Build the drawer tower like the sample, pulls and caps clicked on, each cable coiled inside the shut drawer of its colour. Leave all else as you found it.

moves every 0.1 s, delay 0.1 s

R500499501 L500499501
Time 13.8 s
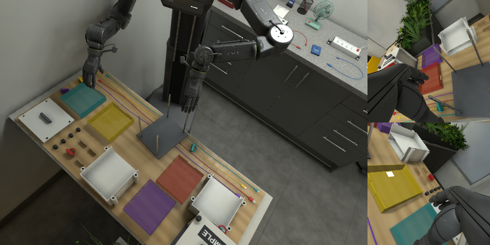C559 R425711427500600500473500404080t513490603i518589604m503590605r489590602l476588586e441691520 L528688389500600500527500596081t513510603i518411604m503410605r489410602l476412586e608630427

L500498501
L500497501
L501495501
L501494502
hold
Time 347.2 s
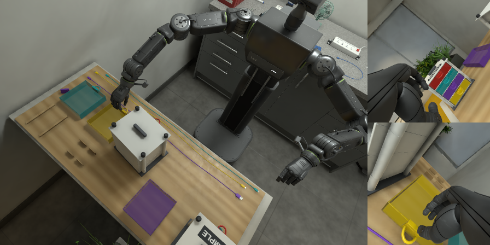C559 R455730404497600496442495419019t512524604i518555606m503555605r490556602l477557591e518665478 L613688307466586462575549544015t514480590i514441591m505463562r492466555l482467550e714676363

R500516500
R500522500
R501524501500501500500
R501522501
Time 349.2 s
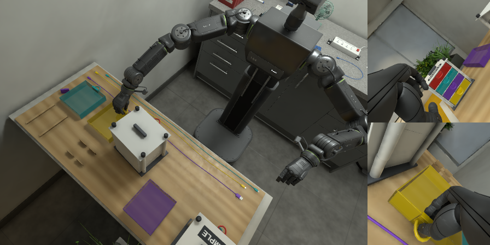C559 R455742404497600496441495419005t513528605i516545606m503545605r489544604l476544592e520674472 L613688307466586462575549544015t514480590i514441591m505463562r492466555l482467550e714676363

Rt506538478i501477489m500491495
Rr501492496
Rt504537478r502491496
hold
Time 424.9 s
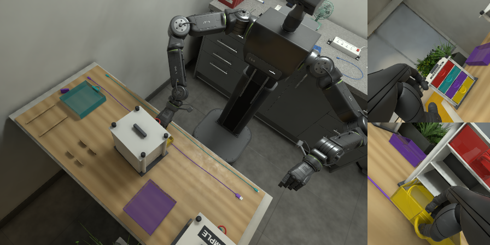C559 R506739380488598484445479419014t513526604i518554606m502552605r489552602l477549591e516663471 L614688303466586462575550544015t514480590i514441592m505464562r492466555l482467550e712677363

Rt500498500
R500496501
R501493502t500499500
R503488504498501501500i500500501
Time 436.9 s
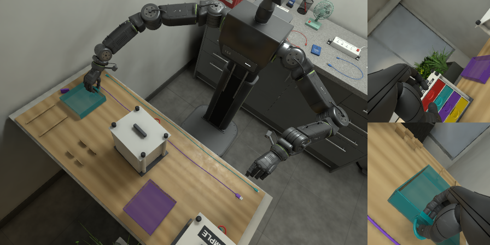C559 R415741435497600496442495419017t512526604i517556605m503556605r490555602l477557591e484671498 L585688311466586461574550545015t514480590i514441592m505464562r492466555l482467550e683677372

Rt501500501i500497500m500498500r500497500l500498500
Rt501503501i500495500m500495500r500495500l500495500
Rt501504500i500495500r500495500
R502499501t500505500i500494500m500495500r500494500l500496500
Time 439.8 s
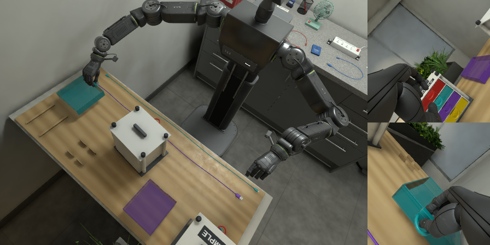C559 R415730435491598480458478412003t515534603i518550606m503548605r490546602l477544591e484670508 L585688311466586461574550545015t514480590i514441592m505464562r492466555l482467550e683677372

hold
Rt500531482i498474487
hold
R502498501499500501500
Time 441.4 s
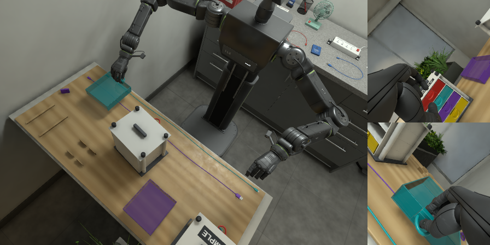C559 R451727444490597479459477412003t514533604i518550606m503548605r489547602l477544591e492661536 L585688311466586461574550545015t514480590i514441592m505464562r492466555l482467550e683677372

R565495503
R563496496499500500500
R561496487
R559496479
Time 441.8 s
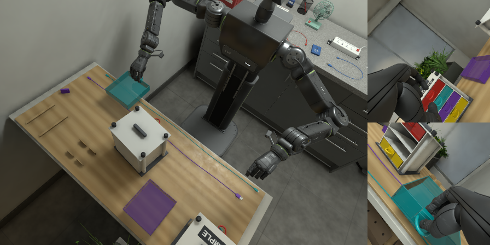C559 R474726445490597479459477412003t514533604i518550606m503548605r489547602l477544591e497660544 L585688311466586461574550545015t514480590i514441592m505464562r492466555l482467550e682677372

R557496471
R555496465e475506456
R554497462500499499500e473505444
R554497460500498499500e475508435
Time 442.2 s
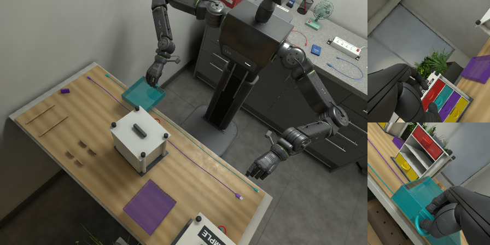C559 R494725436490597479459477412003t514533604i518550606m503548605r489547602l477544591e492662535 L585688311466586461574550545015t514480590i514441592m505464562r492466555l482467550e682677372

R554497460500497499500e479508429
R555497459500496500500
R554498459499496500500
R554499459499495500500t498530484
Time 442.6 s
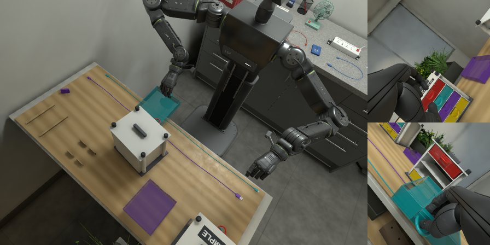C559 R513725422491598480461478411003t513533604i518550606m503548605r489547602l477544591e484664511 L585688311466586461574550545015t514480590i514441592m505464562r492466555l482467550e682677372

R554499460499495500500e506513423
R553498460499494500500e513511425
R554498460499494500500e519509427
R553499460499494500500e524510432
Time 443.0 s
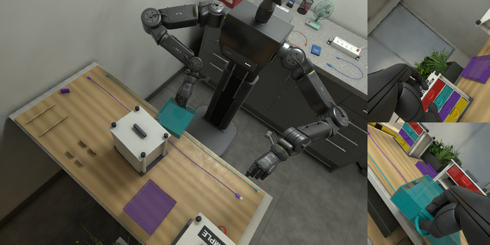C559 R532725407492597479467478408003t513532604i518549606m503548605r489547602l477544592e485669484 L585688311466586461574550545015t514480590i514441592m505464562r492466555l482467550e682677372

R553499460499494500500e529509436
R551499459499495500500e532504440
R544500458499496500500t498531483i498475487l501498500e532499447
R535501457499497500500
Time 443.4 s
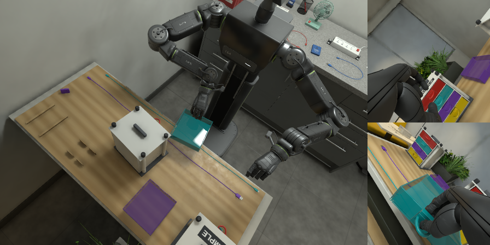C559 R553725390494597479473478406004t513532604i518549606m503548605r489547602l477544592e498672455 L585688311466586461574550545015t514480590i514441592m505464562r492466555l482467550e683677372

R521503455499499500500
R508505453498501500500
R493508451498504500500e520503480
R481510449498505501500
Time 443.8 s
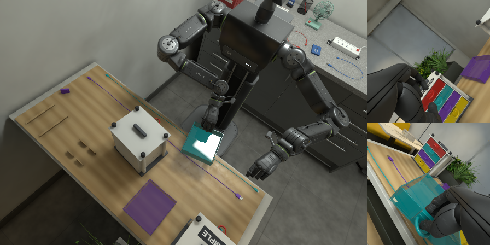C559 R561726376494597478474478406003t512532604i518549606m503548605r489547602l477544592e505673447 L586688311466586461574550545015t514480590i514441592m505464562r492466555l482467550e683677372

R472511448498507501500
R467512448498508501500
R467511453497508501500e520505485
R470510459497507501500e520504486
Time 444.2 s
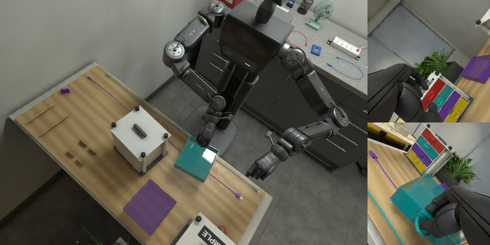C559 R554731357492597478467477408003t512532604i518549606m503548605r489547602l477544592e512675441 L585688311466586461574550545015t514480590i514441592m505464562r492466555l482467550e682677372

R475507467498505501500
R480505475498504501500
R486503485
R490501492499502501500
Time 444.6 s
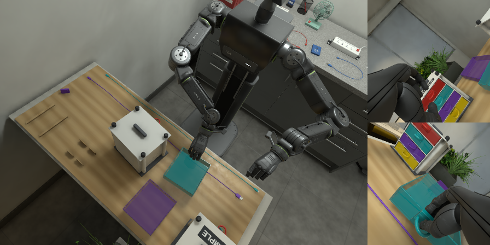C559 R546734344490597477461475411003t512532604i518549606m503548605r489547602l477544592e519676436 L585688311466586461574550545015t514480590i514441592m505464562r492466555l482467550e683677372

hold
R497499500
hold
hold
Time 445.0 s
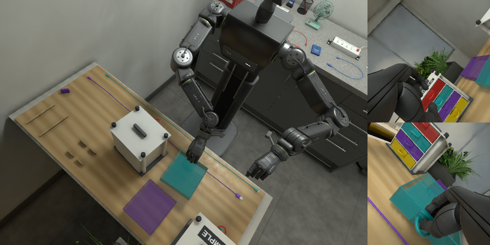C559 R544734341489597477460475412003t512532604i518549606m503548605r489547602l477544592e521676436 L585688311466586461574550545015t514480590i514441592m505464562r492466555l482467550e683677372

hold
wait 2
R498499502
R497499503
hold
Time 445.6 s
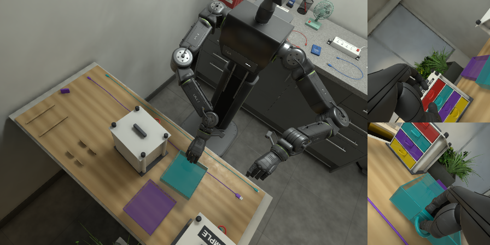C559 R543735341489597477460475412003t512532604i518549606m503548605r489547602l477544592e521677436 L585688311466586461574550545015t514480590i514441592m505464562r492466555l482467550e683677372

R499498502
hold
Rt499530484l501498499
hold
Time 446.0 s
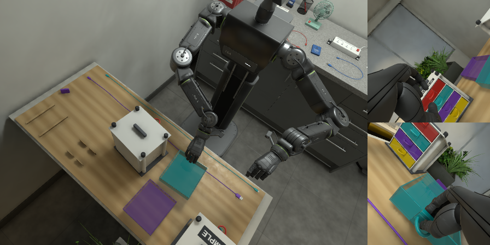C559 R543735341489597477460475412003t512532604i518549606m503548605r489547602l477544592e520677436 L585688311466586461574550545015t514480590i514441592m505464562r492466555l482467550e683677372

hold
R500500501499501500500
R499502499500502500500
R497506497500504500500
R495510494501506499500e515515496
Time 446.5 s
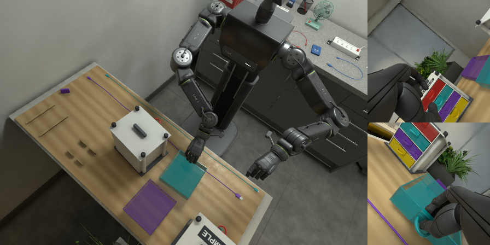C559 R543735341489597477459475412003t513532604i518549606m503548605r489547602l477543592e521677436 L585688311466586461574550545015t514480590i514441592m505464562r492466555l482467550e683677372

R495513494501506499500e517519497
R495513494501505499500e518518497
R497511497500504499500e514514498
R499508500e510511499
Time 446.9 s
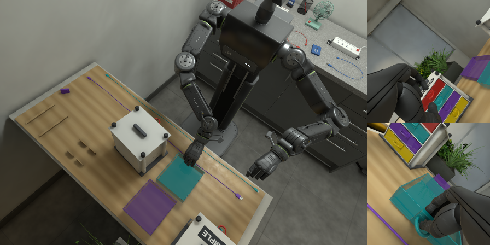C559 R541739338489597480453477415003t513532604i518549606m503548605r489547602l477543592e526682435 L585688311466586461574550545015t514480590i514441592m505464562r492466555l482467550e683677372

R499504501e506508500
R500501502500500500500t499526487i498478489m501490495r501497499e505508500
R500500502t499512496i499490496m500496498r500499500l501499500
Rt500499500i500501500m500501500r500501500l500501500
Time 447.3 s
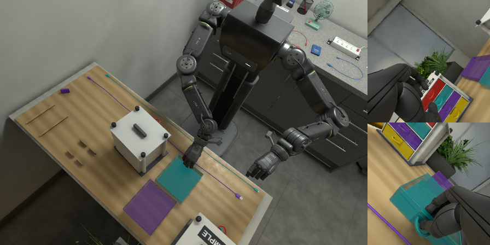C559 R541742338489597480451478416004t513532604i518549606m503548605r490547602l477543592e528685435 L585688311466586461574550545015t514480590i514441592m505464562r492466555l482467550e683677372

Ri500501500
Rt499499500i500502500m500502500r500502500l500502500
Rt499498500i500502500m500502500r500502500l500503500
Rt499495500i500504500m500504500r500505500l500505500
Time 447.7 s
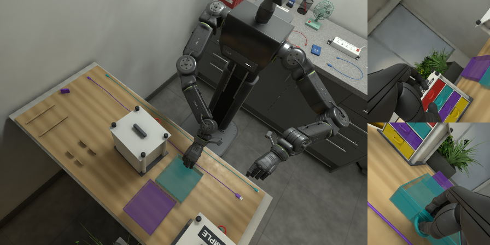C559 R541742338489597481451478416008t513530604i518551606m503550605r489549602l477545592e528686435 L586688311466586461574550545015t514480590i514441592m505464562r492466555l482467550e683677372

Rt500494500i500504499m500504500r500505500l500507500
Ri500502499m500502500
Rt500495500m500501500l500506500
Rt500495500i500499500l500505500
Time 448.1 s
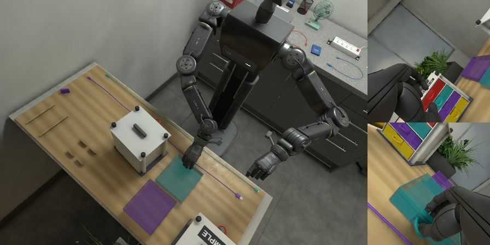C559 R540742338489597480451478416015t513527604i518555605m503554605r489554602l477552592e528686435 L585688311466586461574550545015t514480590i514441592m505464562r492466555l482467550e683677372

Rt500495501
Rt500495501
hold
hold
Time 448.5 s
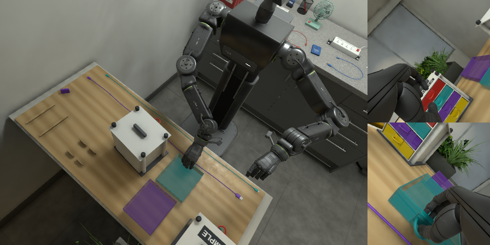C559 R541742338489597480451478416017t513525604i518554605m503554605r489554602l477556592e528686435 L585688311466586461574550545015t514480590i514441592m505464562r492466555l482467550e683677372

hold
Rt500497501
hold
R500498501
R500495501
R500488502t500498501
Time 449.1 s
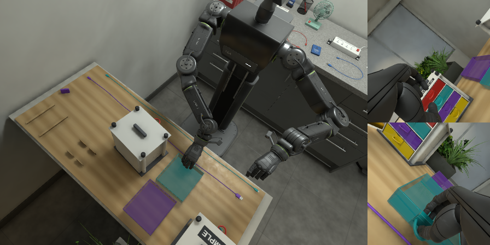C559 R541742338489597481451478416018t512523605i518554605m503554605r489554602l477556592e528686435 L585688311466586461574550545015t514480590i514441592m505464562r492466555l482467550e683677372

R500480502i500501500m500501500r500501500l500501500
R500474502t500499500i500504500m500504500r500504500l500503500
R499473502l500503500
R499476502t500500499m500502500
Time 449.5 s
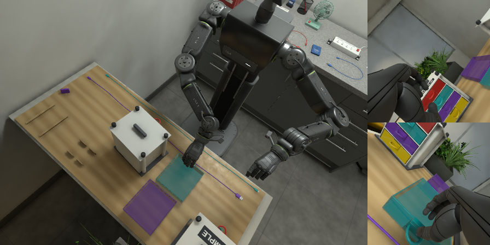C559 R541734338489597480451477416023t512521605i518557605m503557605r489557602l477559592e525683435 L585688311466586461574550545015t514480590i514441592m505464562r492466555l482467550e683677372

R500483502
R500490501
hold
hold
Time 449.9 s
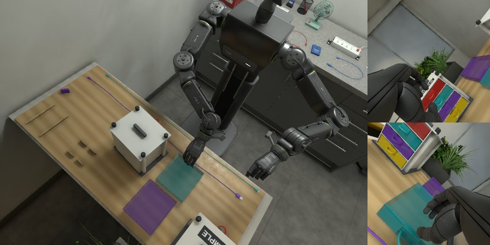C559 R541730338489597480451478416024t512521605i518558605m503558605r489558602l477559592e524681435 L585688311466586461574550545015t514480590i514441592m505464562r492466555l482467550e683677372

hold
R500499502
Re505514503
Re511528506
R500499502e517536508
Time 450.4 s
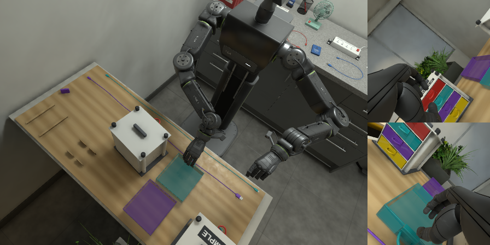C559 R541729338489597480451478416024t512521605i518558605m503558605r489558602l477559592e524682435 L585688311466586461574550545015t514480590i514441592m505464562r492466555l482467550e683677372

Re521536508
Re525534507
Re529531506
Re533528505
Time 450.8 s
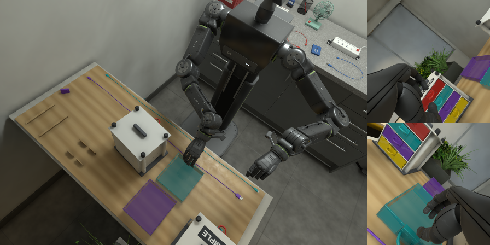C559 R541729338489598481451478415024t512521605i518558605m503557605r489558602l477559592e531694438 L585688311466586461574550545015t514480590i514441592m505464562r492466555l482467550e683677372

R499500502e536524504
Re531518503
R499500502
hold
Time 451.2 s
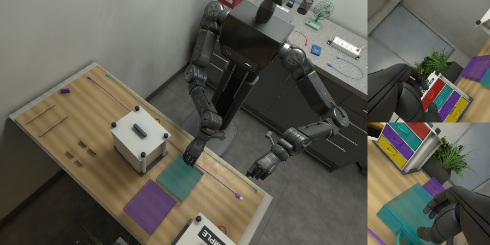C559 R541729338489598481451478415024t512521605i518558605m503557605r489558602l477559592e543704441 L586688311466586461574550545015t514480590i514441592m505464562r492466555l482467550e682677372

hold
hold
hold
R499499509499499500500e492503505 L503504504501499499500
R497499517498498500500e481508513 L506512507503498497500
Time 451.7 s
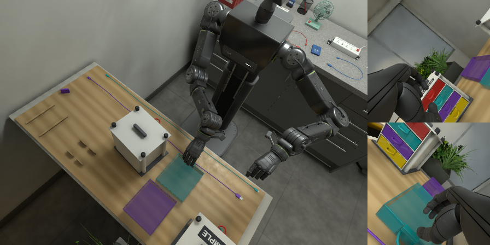C559 R540729338489597480451478416024t512521605i518558605m503557605r489558602l477559592e544705441 L585688311466586461574550545015t514480590i514441592m505464562r492466555l482467550e682677372

R493499533497496500500e465515528 L512524513506497494500
R490499547496494499500e459522541 L517536518509496492500
R487499561495491499500e458527556 L523547523511494490500
R484498570494490498500e460527566 L527556526514493489500
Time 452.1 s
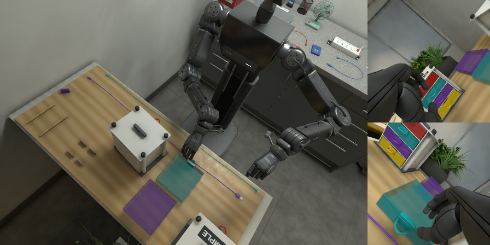C559 R538729347490597477455474415024t512521605i518558605m503557605r489558602l477559592e533710449 L589696314472590466575543550015t514480590i514441592m505464562r492466555l482467550e685677374

R478496571495491498500e462520570 L529560527515492488500
R471493568496493498500e463510568 L530562527516491488500
R462489562498497497500e464500562 L529560526516491489500
R453486557499500497500e465491557 L527557525516491490500
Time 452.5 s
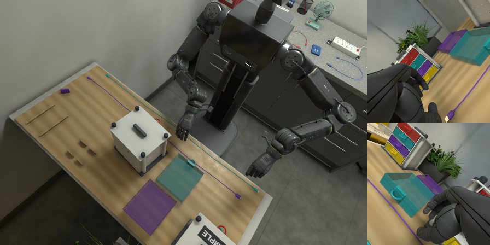C559 R531728370494595469463469412024t512521605i518558605m503557605r489558602l477559592e519718473 L599716323487597480574523563015t514480590i514441592m505464562r492466555l482467550e691675378

R447483552500502496500 L523547521513493491500
R444482550500503496500 L518536516510494493500
R443481549501503497500 L511521510507496496500
R442481550501504497500 L505511506
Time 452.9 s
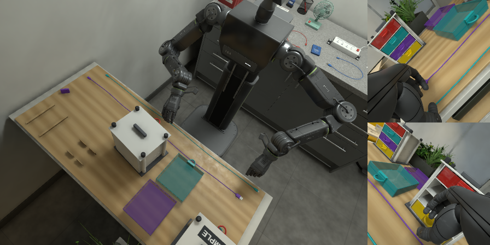C559 R511722391499595468460470413024t512521605i518558605m503557605r489558602l477559592e505711498 L609736332499600498569502573015t514480590i514441592m505464562r492466555l482467550e693676380

R442481549501504497500
R443481549500504497500e483469551 L501501502
R444482549500504497500
R446484550501504497500
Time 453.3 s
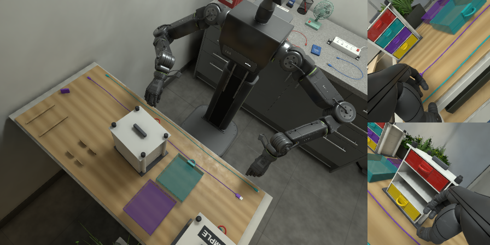C559 R490716407501595469456472415024t512521605i518558605m503557605r489558602l477559592e498700516 L610738333500600500568500573015t514480590i514441592m505464562r492466555l482467550e693677380

R449490552502505498500
R453497555502506499500
R458506558503506500500 L500499501
R463512560504506501500e505443545
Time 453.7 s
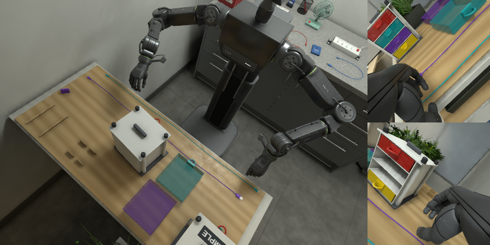C559 R474713423502595470450475417024t512521605i518558605m503557605r489558602l477559592e496688530 L610738333500600500568500573015t514480590i514441592m505464562r492466555l482467550e693677380

R468515557505506502500e511463536
R471516553505506502500e518492528
R471518555505506502500e525516525
R469519561506507502500
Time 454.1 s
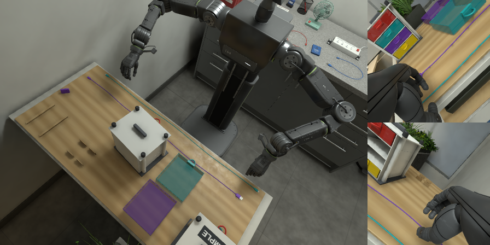C559 R461717443498597474445477420024t512521605i518558605m503557605r489558602l477559592e499675544 L610737333500600500568500573015t514480590i514441592m505464562r492466555l482467550e693677380

R467520565506507502500
R466521567506507502500
R466522567506507502500
R466522566507507501500
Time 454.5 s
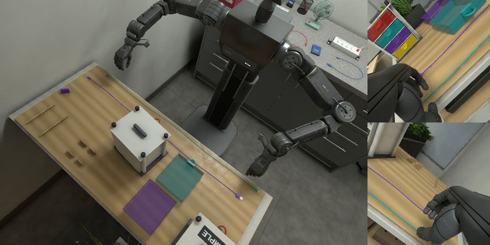C559 R449724464494598480439481423024t512521605i518558605m503557605r489558602l477559592e509682552 L610737333500600500568500573015t514480590i514441592m505464562r492466555l482467550e693677380

R469521560507507501500
R474518552506506501500e507502505
R481514541504505501500
R488510528
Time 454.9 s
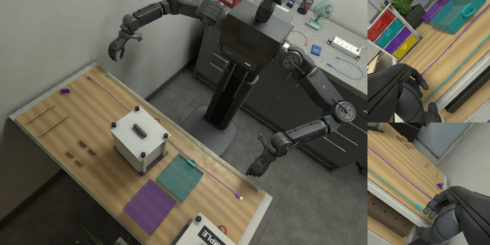C559 R437731485491599487434485427024t512521605i518558605m503557605r489558602l477559592e514685555 L609737333500600500568500573015t514480590i514441592m505464562r492466555l482467550e693677380

R494506515
hold
R500501502501500500500
hold
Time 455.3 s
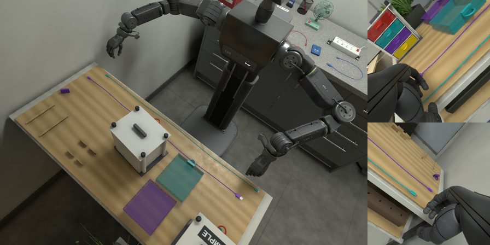C559 R434733492491599489432486428024t512521605i518558605m503557605r489558602l477559592e514685555 L609737333500600500568500573015t514480590i514441592m505464562r492466555l482467550e693677380

R501499501
hold
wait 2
R502500499 L502500500
hold
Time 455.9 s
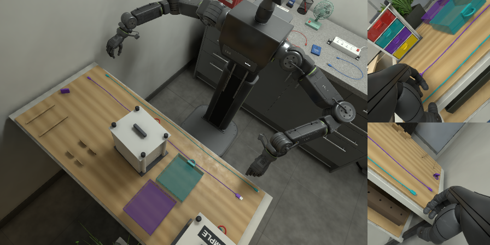C559 R434733493491599490432486428024t512521605i518558605m503557605r489558602l477559592e514685555 L609737333500600500568500573015t514480590i514441592m505464562r492466555l482467550e693677380

R502499500
hold
hold
hold
L501499500 B503502502
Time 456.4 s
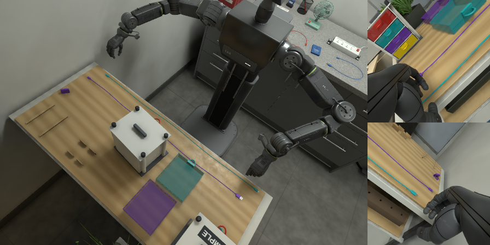C559 R434733492491599490432486428024t512521605i518558605m503557605r489558602l477559592e514685555 L610738333500600500568500573015t514480590i514441592m505464562r492466555l482467550e693677380

B513508508
B527515516
B537521522
R500500492 L500505493 B538523523
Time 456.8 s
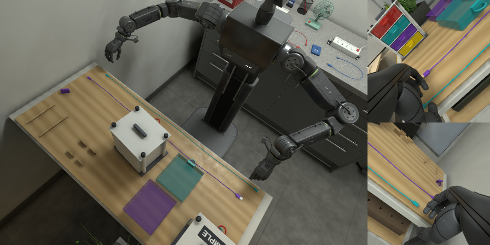C559 R432733474491599489435486425024t512521605i518558605m503557605r489558602l477559592e510685539 L615737322500600499565501576015t514480590i514441592m505464562r492466555l482467550e695677372

B532519519
B519511512
hold
hold
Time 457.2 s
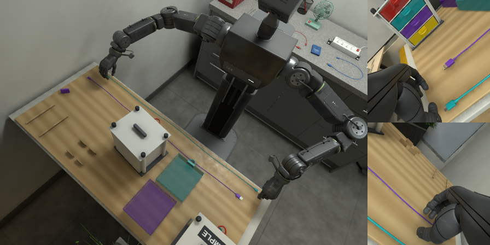C559 R432733453491599490438487422024t512521605i518558605m503557605r489558602l477559592e507685525 L620739309500600501562500579015t514480590i514441592m505464562r492466555l482467550e699676364

hold
hold
hold
hold
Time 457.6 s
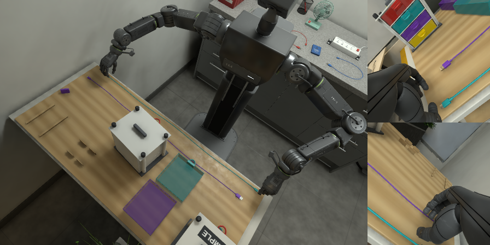C559 R431734456492599489438486423024t512521605i518558605m503557605r489558602l477559592e506685525 L619737311500600500562500579015t514480590i514441592m505464562r492466555l482467550e698677365

hold
hold
hold
hold
